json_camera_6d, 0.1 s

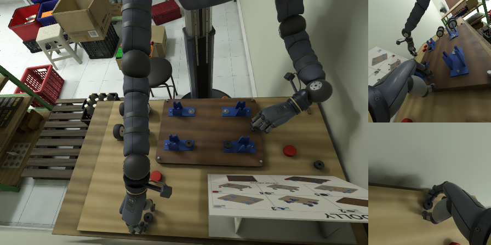R -119 310 612, 23 55 80, -48 78 -40, 37, tips 15 21 124, 24 73 125, 6 73 125, -10 40 66, -21 39 60. L 279 16 712, -23 58 78, 92 -13 37, 11, tips 16 -35 124, 23 -60 125, 6 -60 125, -10 -40 67, -21 -39 60. Camera 1548, -11 -50 -86
{"right": {"position": [-0.119, 0.310, 0.612], "rotation": [0.848, 0.289, -0.444, -0.476, 0.785, -0.397], "gripper": 0.037, "thumb": [0.015, 0.021, 0.124], "index": [0.024, 0.073, 0.125], "middle": [0.006, 0.073, 0.125], "ring": [-0.010, 0.040, 0.066], "little": [-0.021, 0.039, 0.060]}, "left": {"position": [0.279, 0.016, 0.712], "rotation": [-0.315, -0.801, 0.510, 0.922, -0.129, 0.366], "gripper": 0.011, "thumb": [0.016, -0.035, 0.124], "index": [0.023, -0.060, 0.125], "middle": [0.006, -0.060, 0.125], "ring": [-0.010, -0.040, 0.067], "little": [-0.021, -0.039, 0.060]}}

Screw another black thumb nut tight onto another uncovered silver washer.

{"right": {"position": [-0.118, 0.313, 0.612], "rotation": [0.848, 0.291, -0.443, -0.475, 0.786, -0.395], "gripper": 0.030, "thumb": [0.015, 0.025, 0.124], "index": [0.024, 0.068, 0.125], "middle": [0.006, 0.069, 0.125], "ring": [-0.010, 0.040, 0.066], "little": [-0.021, 0.039, 0.060]}, "left": {"position": [0.283, 0.024, 0.725], "rotation": [-0.316, -0.802, 0.506, 0.922, -0.134, 0.363], "gripper": 0.034, "thumb": [0.008, -0.011, 0.126], "index": [0.024, -0.060, 0.125], "middle": [0.006, -0.061, 0.125], "ring": [-0.010, -0.040, 0.067], "little": [-0.021, -0.039, 0.060]}}
